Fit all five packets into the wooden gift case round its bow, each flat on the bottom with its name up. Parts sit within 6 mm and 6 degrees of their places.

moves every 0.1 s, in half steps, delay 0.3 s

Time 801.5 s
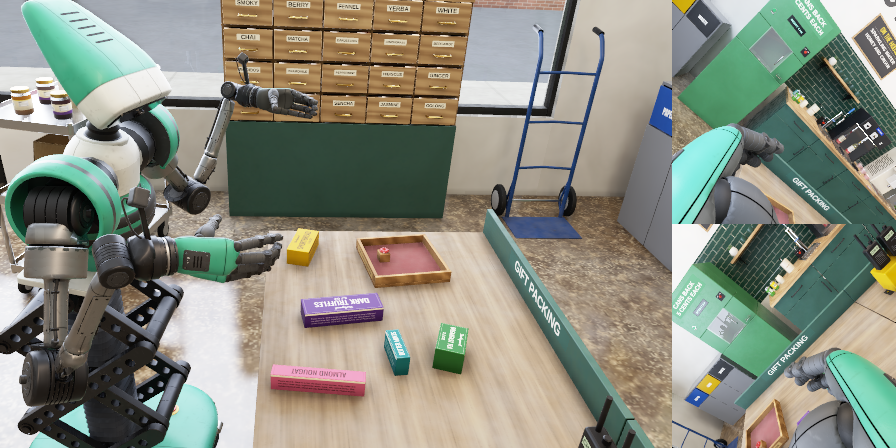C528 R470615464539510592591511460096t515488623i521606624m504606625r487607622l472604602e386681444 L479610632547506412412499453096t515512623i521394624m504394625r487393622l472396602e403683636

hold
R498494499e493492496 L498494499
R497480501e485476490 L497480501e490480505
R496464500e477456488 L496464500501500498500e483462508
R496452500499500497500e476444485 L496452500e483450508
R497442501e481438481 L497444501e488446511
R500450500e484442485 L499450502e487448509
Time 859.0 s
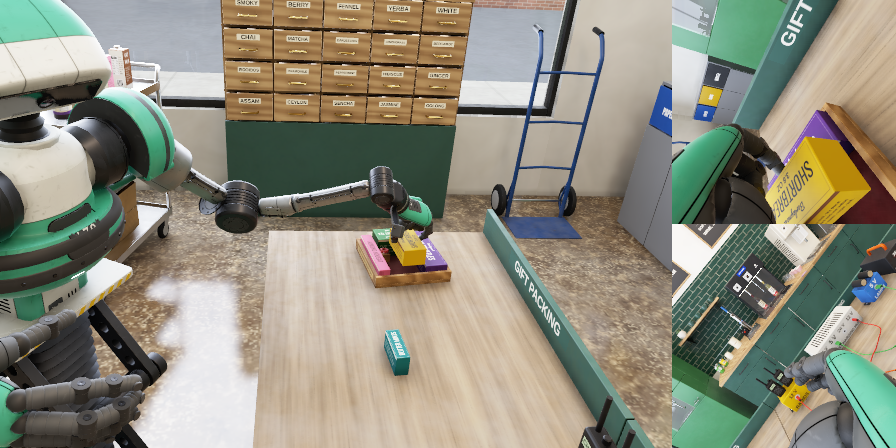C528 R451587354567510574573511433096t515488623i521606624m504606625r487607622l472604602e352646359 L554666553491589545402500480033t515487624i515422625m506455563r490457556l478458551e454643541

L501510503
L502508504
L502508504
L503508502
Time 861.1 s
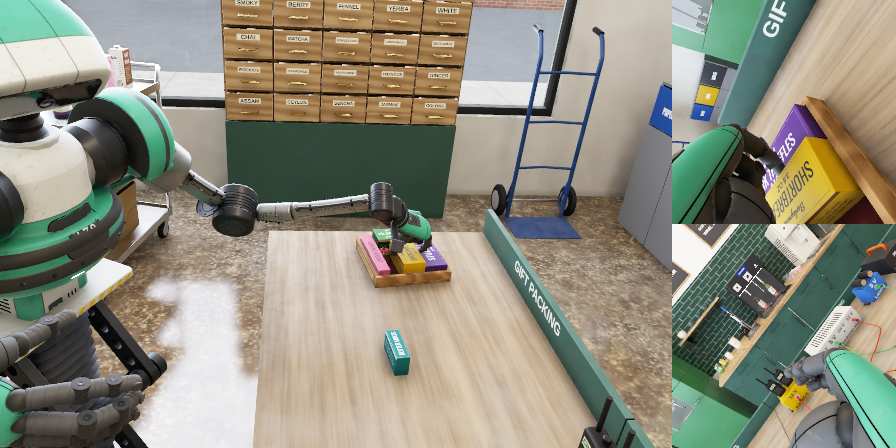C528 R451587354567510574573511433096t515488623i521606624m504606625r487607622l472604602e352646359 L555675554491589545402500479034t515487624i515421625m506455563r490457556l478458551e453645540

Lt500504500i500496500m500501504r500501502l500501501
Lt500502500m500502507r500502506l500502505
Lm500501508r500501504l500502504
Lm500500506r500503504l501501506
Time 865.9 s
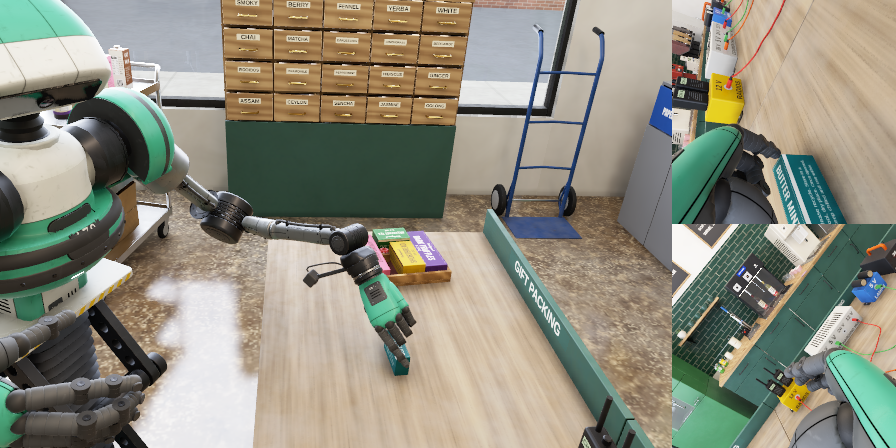C528 R451587354567510574573511433096t515488623i521606624m504606625r487607622l472604602e352646359 L540678471548587508482501598068t515510624i515397625m506457574r490460566l479461560e448649538

hold
Lt500495500i500504500
Lt500501500i500499500
Lt500495501i500506501r500500499l500500499
Lt500488502i500513502m500500497r500500497l500500497
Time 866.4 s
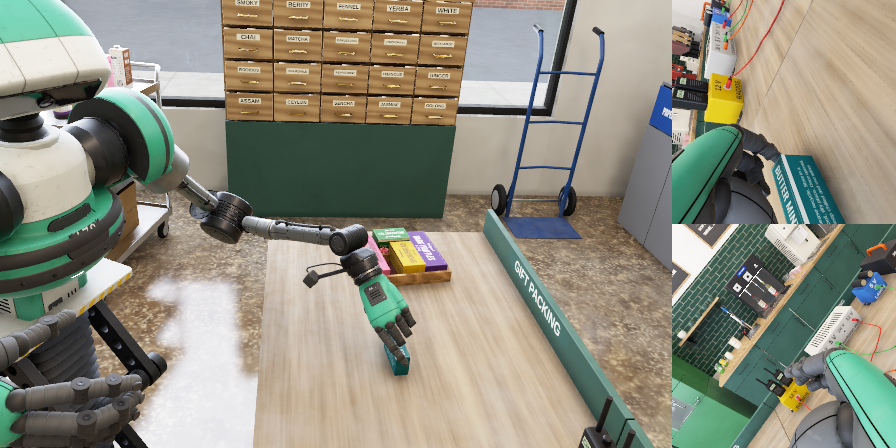C528 R451587354567510574573511433096t515488623i521606624m504606625r487607622l472604602e352646359 L540678471548587508482501598058t515504625i515404626m506457574r490460566l479461560e448649538

Lt501481501i501519501l501500497
L500496500m500500497r500500497
L499480502t500483501m500500497r500500497l501499498
L500458504m500500497l501500498
L501432520498500499500m500500497r500500497l500500498
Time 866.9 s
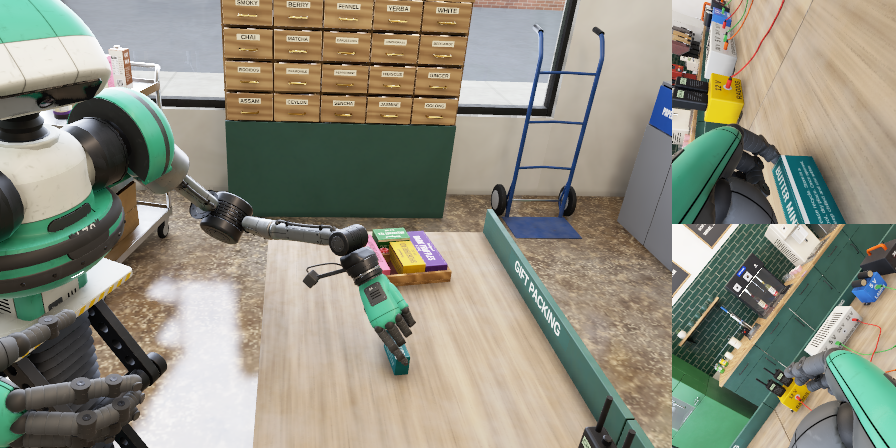C528 R451587354567510574573511433096t515488623i521606624m504606625r487607622l472604602e352646359 L540678471549587508482501598055t515502625i515407626m506457572r490460564l479461557e448649538

L502418542496500500500m500500497r500500497l500500498
L501430572494498498500
L502458597494498498500m500500497r500499497l500499498
L502480608496498500500e466484552
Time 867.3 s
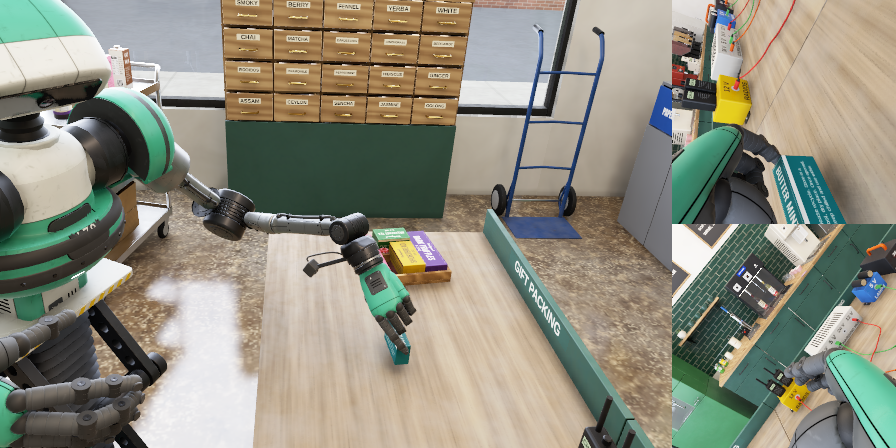C528 R451587354567510574573511433096t515488623i521606624m504606625r487607622l472604602e352646359 L540667474549587507482502598054t515501625i516408626m506456568r490460560l479460555e450645542

L503492614496498500500e463488545
L503498614496498500500t501484501m500499498r499499499l500499498e464488541
L503500614496498500500e467488536
L501498613496498500500e470490528
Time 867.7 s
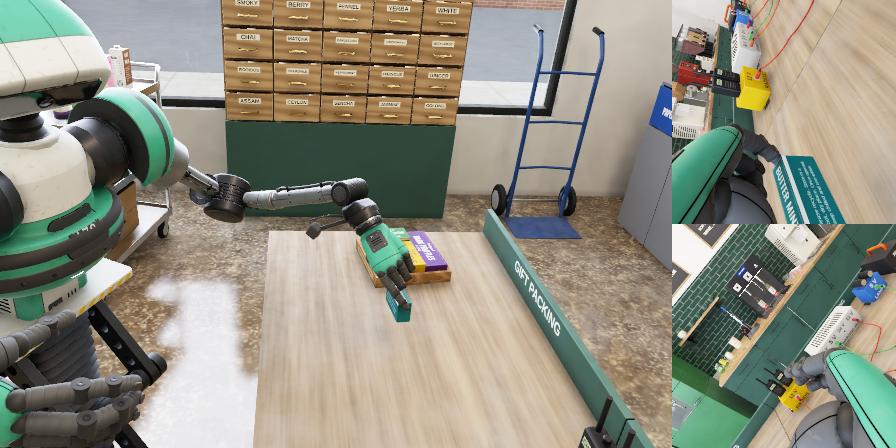C528 R451587354567510574573511433096t515488623i521606624m504606625r487607622l472604602e352646359 L541659491550587504481506598054t515501625i516408626m506456565r491459558l479459553e446642551

L500498614496496500500m500499499r500499499
L503498614496496500500
L504498612497498501500
L502502608497498501500
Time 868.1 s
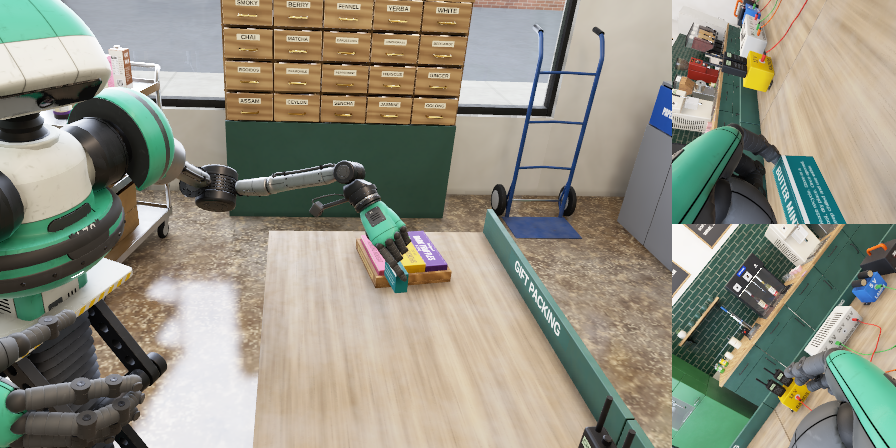C528 R451587354567510574573511433096t515488623i521606624m504606625r487607622l472604602e352646360 L542659518551586501480510597054t515501625i516408626m506455563r490458557l478458551e437640560

L501506601
L501514572
L500518540500500500500
L499516516
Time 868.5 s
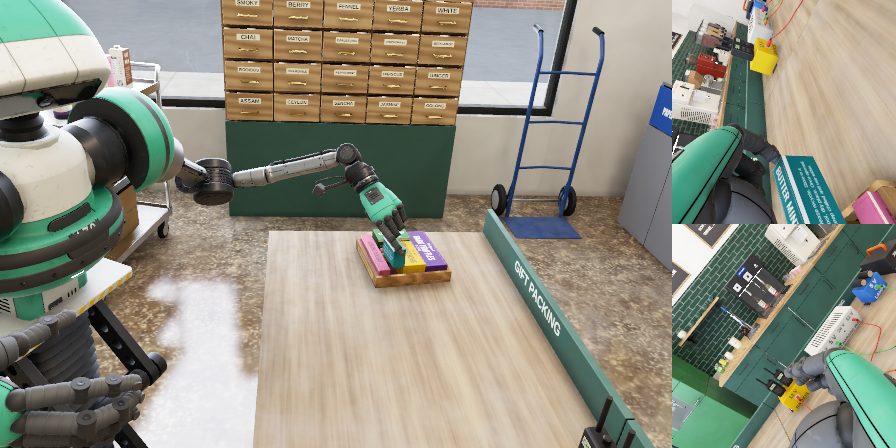C528 R451587354567510574573511433096t515488623i521606624m504606625r487607622l472604602e352646360 L543659539551586499479513597055t515501625i516408626m506455563r490458556l478458551e436638563

hold
hold
hold
hold
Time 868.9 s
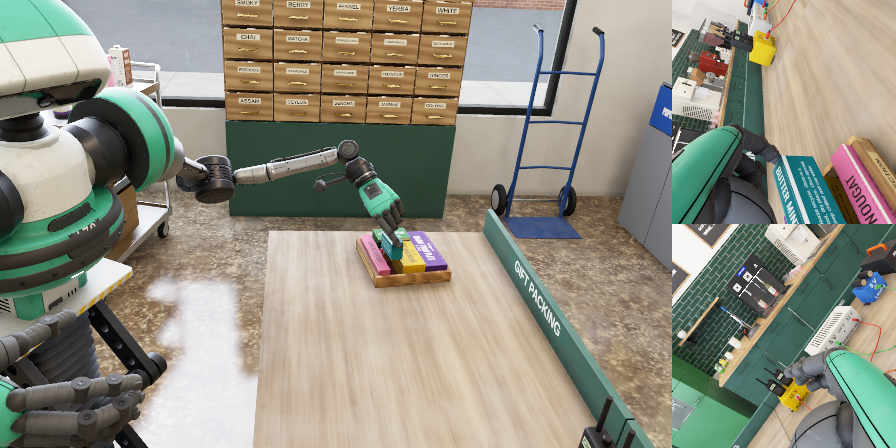C528 R451587354567510574573511433096t515488623i521606624m504606625r487607622l472604602e352646360 L543662550551586499479514597055t515501625i516408626m506455563r490458556l478458551e436637563

L501502498501498498500
L499506497
L499508497
L501508498
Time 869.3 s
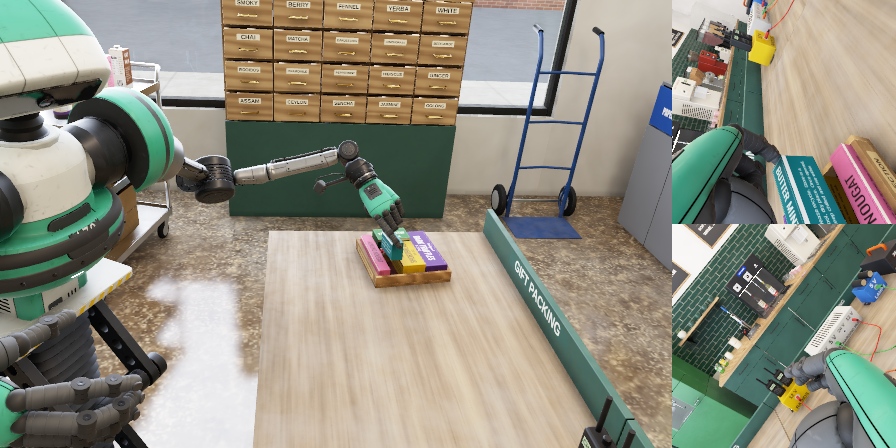C528 R451587354567510574573511433096t515488623i521606624m504606625r487607622l472604602e352646360 L543662549552586499478514597055t515501625i516408626m506455563r490458556l478458551e436637563

L503508499
L504510500
L503510502
L502510501
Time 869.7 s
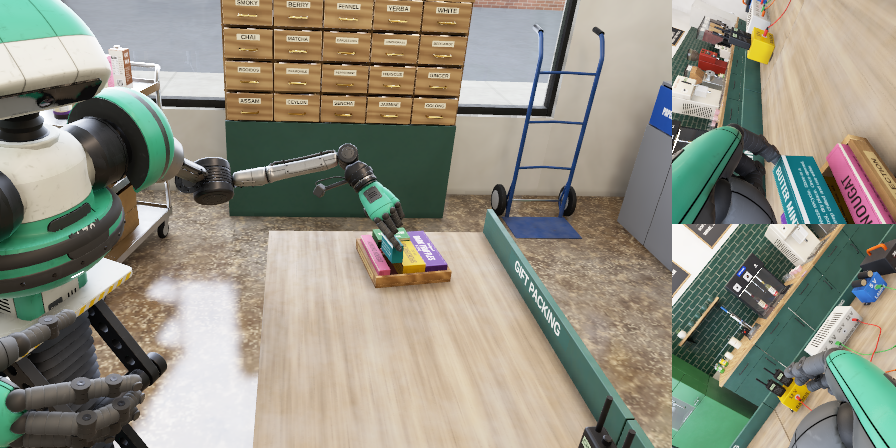C528 R451587354567510574573511433096t515488623i521606624m504606625r487607622l472604602e352646360 L543664549552586500478514597055t515501625i516408626m506455563r490458556l478458551e435638563

L500510500
L500510500
L500510500
L500510500
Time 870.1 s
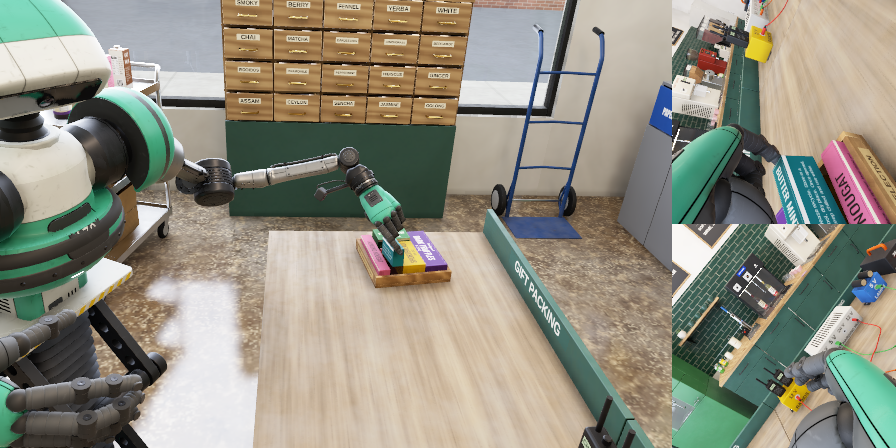C528 R451587354567510574573511433096t515488623i521606624m504606625r487607622l472604602e352646360 L544666549552586500478514597055t515501625i516408626m506455563r490458556l478458551e436638562

L499510502
L499510502503500499500
L498510503504500500500
L499510502506500502500
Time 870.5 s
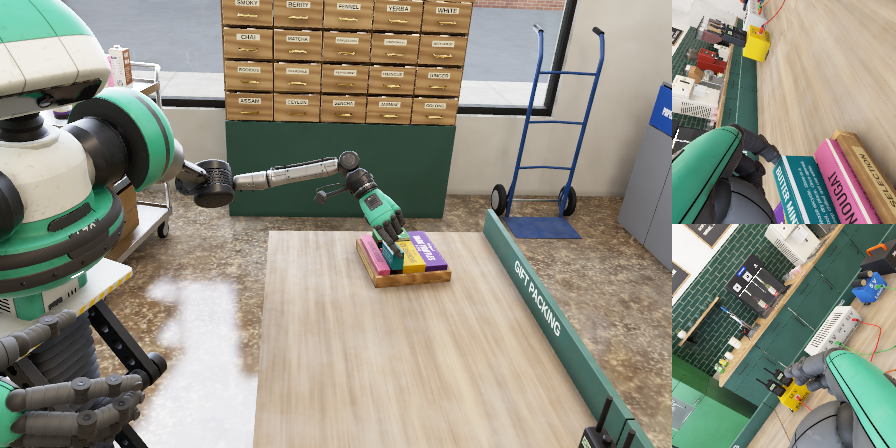C528 R451587354567510574573511433096t515488623i521606624m504606625r487607622l472604602e352646360 L544669549552586500478514597055t515501625i516408626m506455563r490458556l478458551e436639561

L499508497508500503500
L500508493511500502500
L500508493511500502500
L498508492511500502500
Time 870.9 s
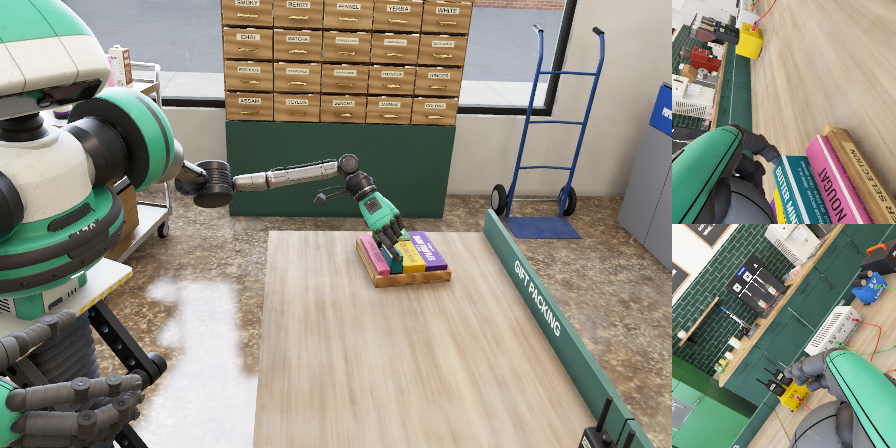C528 R451587354567510574573511433096t515488623i521606624m504606625r487607622l472604602e352646360 L544671550551586503478510597055t515501625i516408626m506455563r490458556l478458551e436639561

L499508494508500503500
L499510497
L500510500
L500510500
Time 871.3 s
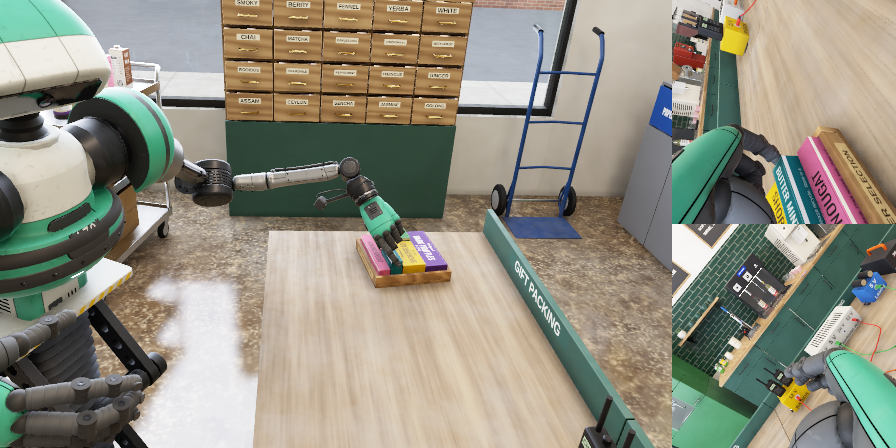C528 R451587354567510574573511433096t515488623i521606624m504606625r487607622l472604602e352646360 L544673548550586509478502597055t515501625i516408626m506455563r490458556l478458551e435639562

L500506500
hold
hold
Lt501485501i500514500r500499500
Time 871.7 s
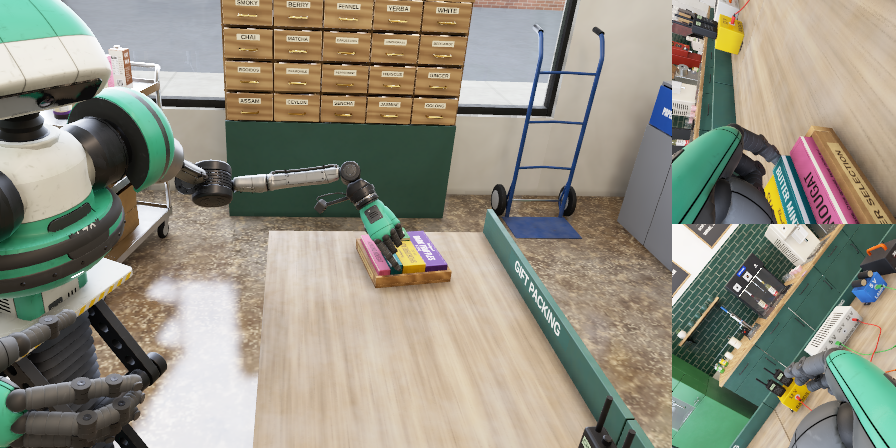C528 R451587354567510574573511433096t515488623i521606624m504606625r487607622l472604602e352646360 L544675548549586510478502597055t515501625i516408626m506455563r490458556l478458551e436639562

Lt501493501i500506501
Lt500501500i500500501r500501500
Li500499500r500501500
Lt499502500i500499500
Lt499502500i500499500
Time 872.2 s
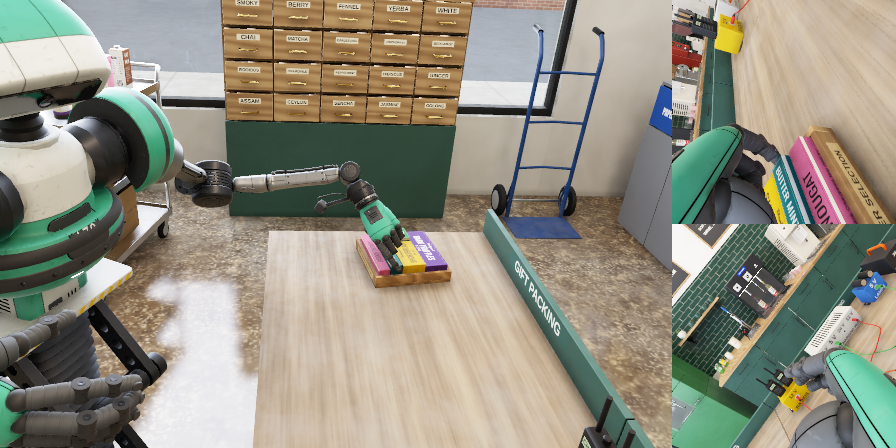C528 R451587354567510574573511433096t515488623i521606624m504606625r487607622l472604602e352646360 L544675548549586510478502597056t516501625i515406626m506455563r490457556l478458551e436639561

Lt500503500i500497500
Lt500506499i500493499m500501505r500500503l500501503
Lm500502507r500501504
Li500495499m500501508r500501507l501502506
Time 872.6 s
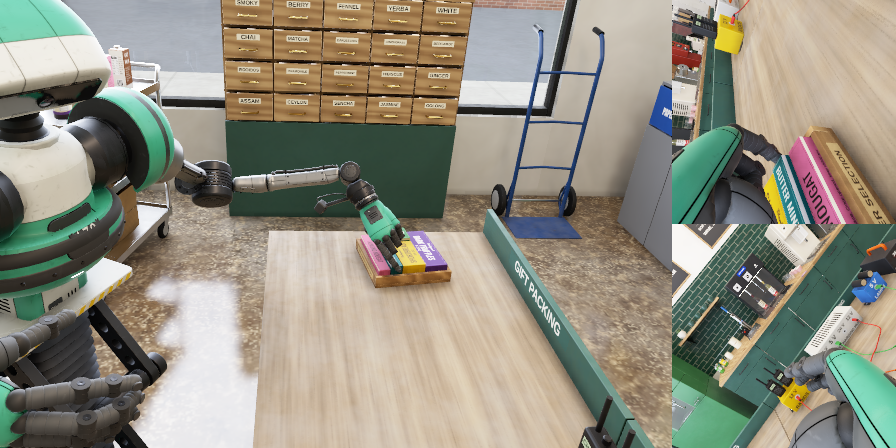C528 R451587354567510574573511433096t515488623i521606624m504606625r487607622l472604602e352646360 L544675548549586510478502597060t515505625i515404626m506455563r490458556l478458551e436639561

Lm500501507l500501503
Lm500500505r500501504
Lr500501503l500500502
Lr500500502
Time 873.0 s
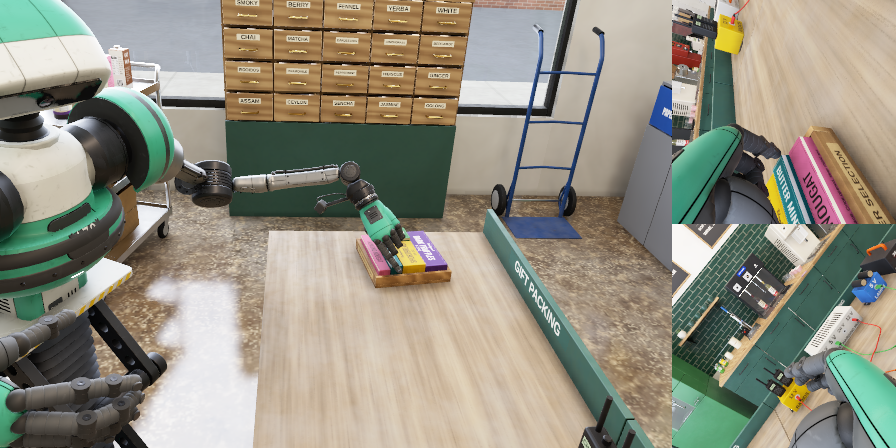C528 R451587354567510574573511433096t515488623i521606624m504606625r487607622l472604602e352646360 L544675548549586510478502597068t515510624i515397625m506456570r490459561l479460555e436639561

Lr500500502
Ll500500502
hold
hold
Ll501500501
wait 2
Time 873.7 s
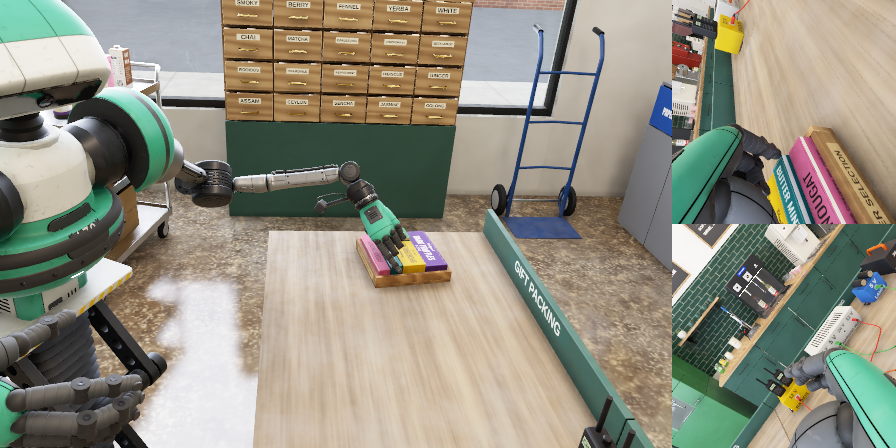C528 R451587354567510574573511433096t515488623i521606624m504606625r487607622l472604602e352646360 L544675548549586510478502597068t515510624i515398625m506456574r490460566l479461559e436639561

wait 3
Lt500499500i500499500
L500486500t500502500i500497499
L499468502
L499444509
L500424519
L498416537
L496420554
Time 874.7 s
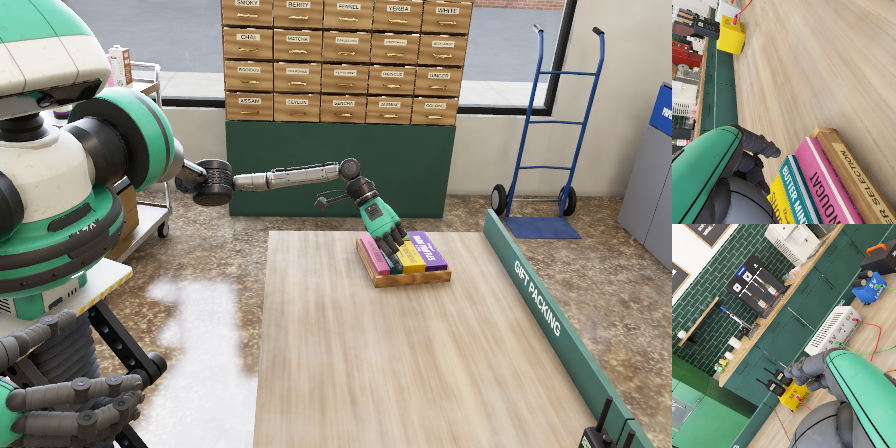C528 R451587354567510574573511433096t515488623i521606624m504606625r487607622l472604602e352646360 L544672548549586510478502597070t515511623i515396624m506456574r490460566l479461560e436638562

L495430571
L495438582
L493446584
L495452578
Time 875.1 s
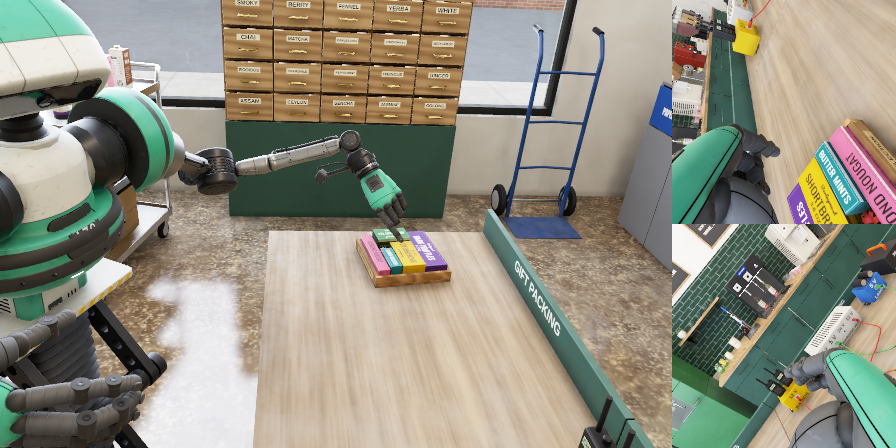C528 R451587354567510574573511433096t515488623i521606624m504606625r487607622l472604602e352646360 L543656556550586510478501598071t515512623i515395624m506456574r490460566l479461560e437632566

L496462562
L496474543
L498486522
hold
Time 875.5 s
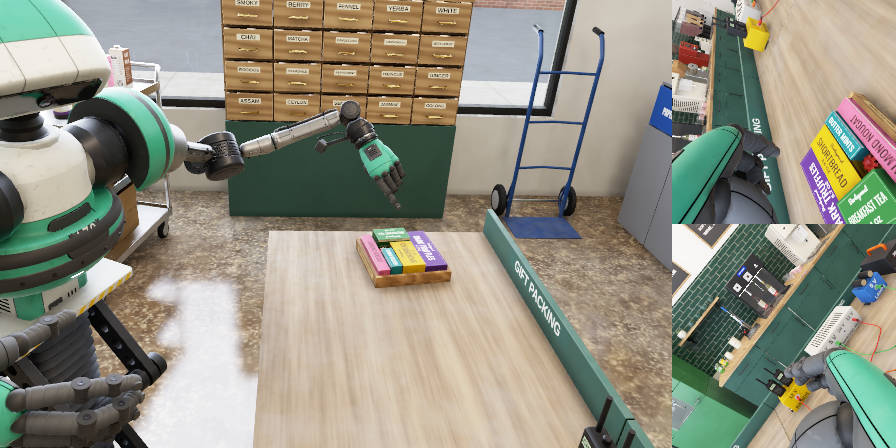C528 R451587354567510574573511433096t515488623i521606624m504606625r487607622l472604602e352646360 L542644573550586509478502598071t515512623i515395624m506456574r490460566l479461560e441623570

hold
hold
hold
hold
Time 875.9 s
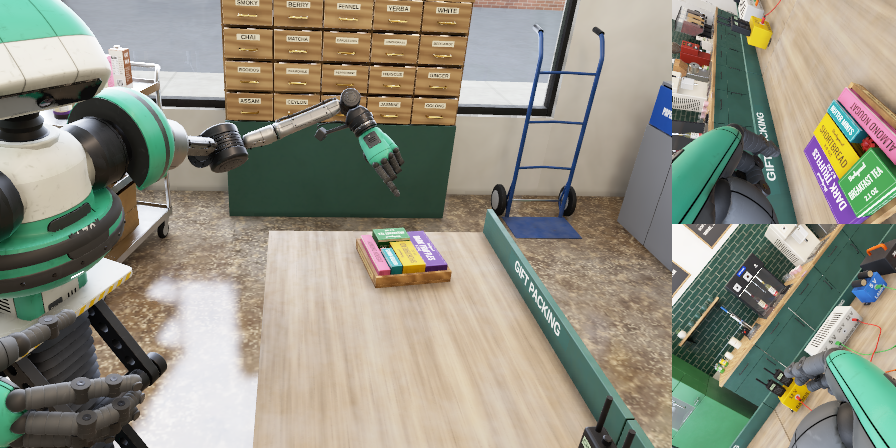C528 R451587354567510574573511433096t515488623i521606624m504606625r487607622l472604602e352646360 L542640579550586510478502598071t515512623i515395624m506456574r490460566l479461560e442619571

hold
hold
hold
hold
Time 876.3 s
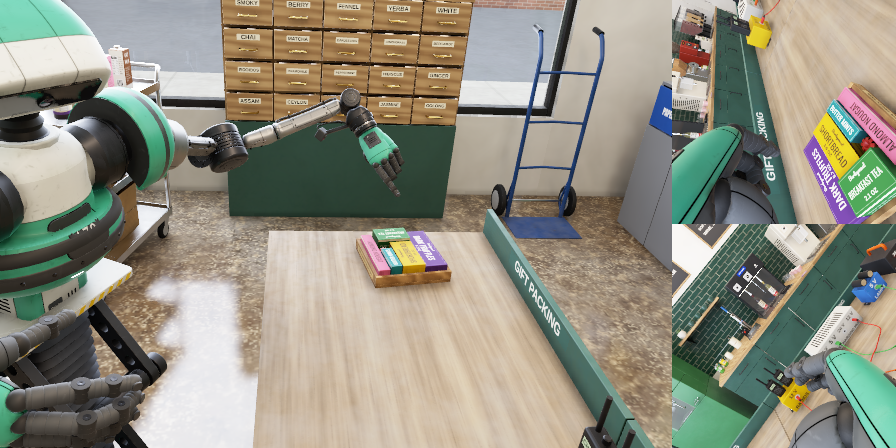C528 R451587354567510574573511433096t515488623i521606624m504606625r487607622l472604602e352646360 L542641578550586510478502598071t515512623i515395624m506456574r490460566l479461560e442620571

hold
hold
hold
hold
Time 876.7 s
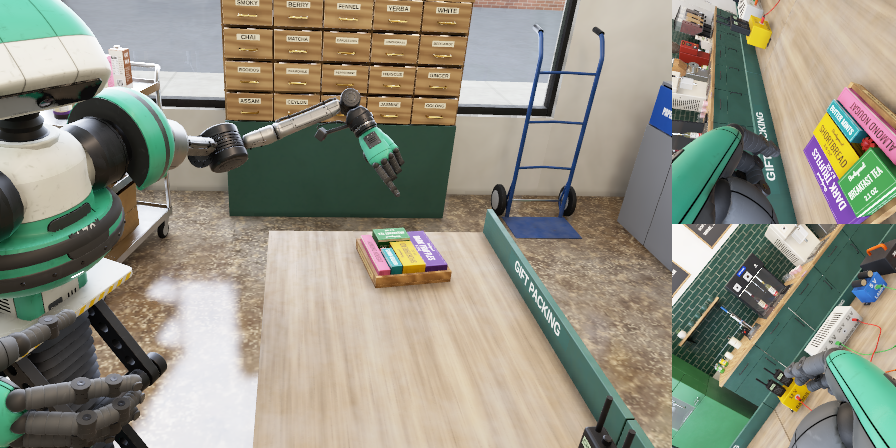C528 R451587354567510574573511433096t515488623i521606624m504606625r487607622l472604602e352646360 L542641578550586510478501598071t515512623i515395624m506456574r490460566l479461560e442620571

done
